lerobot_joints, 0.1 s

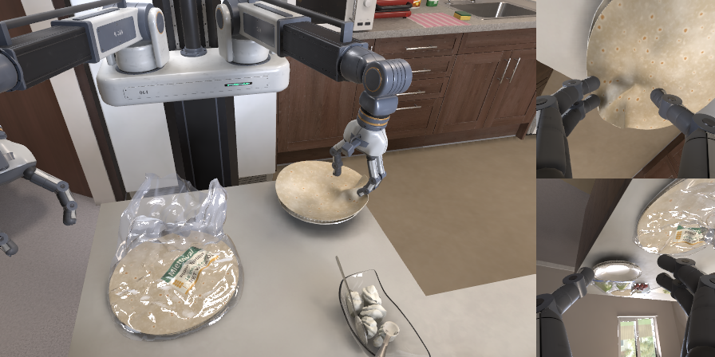R joints 19 96 207 31 -74 -147, 763 -285 1082, 50 35 -79, -57 82 1, 70, tips 0 -44 145, 12 43 147, -12 43 147. L joints 14 92 210 5 -99 19, 639 298 998, -9 -10 -99, -83 -54 13, 56, tips 0 37 146, 12 -36 147, -12 -37 147. Torso joints 703. Camera 1248 -25 1496, -78 17 -60, 21 98 0
{"right_j1.pos": 18.9, "right_j2.pos": 95.6, "right_j3.pos": 206.7, "right_j4.pos": 31.2, "right_j5.pos": -73.7, "right_j6.pos": -146.7, "right_grip.pos": 56, "right_thumb_x.pos": 0.0, "right_thumb_y.pos": -44.5, "right_thumb_z.pos": 145.5, "right_index_x.pos": 11.5, "right_index_y.pos": 42.7, "right_index_z.pos": 146.6, "right_middle_x.pos": -11.5, "right_middle_y.pos": 43.0, "right_middle_z.pos": 146.6, "left_j1.pos": 14.1, "left_j2.pos": 92.3, "left_j3.pos": 210.1, "left_j4.pos": 4.6, "left_j5.pos": -98.9, "left_j6.pos": 19.2, "left_grip.pos": 45, "left_thumb_x.pos": 0.0, "left_thumb_y.pos": 36.9, "left_thumb_z.pos": 145.5, "left_index_x.pos": 11.5, "left_index_y.pos": -36.0, "left_index_z.pos": 146.7, "left_middle_x.pos": -11.5, "left_middle_y.pos": -37.1, "left_middle_z.pos": 147.1, "t1.pos": 702.8}

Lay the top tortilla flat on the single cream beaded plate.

{"right_j1.pos": 18.9, "right_j2.pos": 95.6, "right_j3.pos": 206.6, "right_j4.pos": 31.2, "right_j5.pos": -73.7, "right_j6.pos": -146.7, "right_grip.pos": 56, "right_thumb_x.pos": 0.0, "right_thumb_y.pos": -44.1, "right_thumb_z.pos": 145.5, "right_index_x.pos": 11.5, "right_index_y.pos": 42.5, "right_index_z.pos": 146.3, "right_middle_x.pos": -11.5, "right_middle_y.pos": 42.6, "right_middle_z.pos": 147.1, "left_j1.pos": 16.2, "left_j2.pos": 95.3, "left_j3.pos": 188.0, "left_j4.pos": 8.6, "left_j5.pos": -98.4, "left_j6.pos": 19.4, "left_grip.pos": 45, "left_thumb_x.pos": 0.0, "left_thumb_y.pos": 36.8, "left_thumb_z.pos": 145.6, "left_index_x.pos": 11.5, "left_index_y.pos": -36.0, "left_index_z.pos": 146.8, "left_middle_x.pos": -11.5, "left_middle_y.pos": -37.3, "left_middle_z.pos": 147.0, "t1.pos": 702.8}
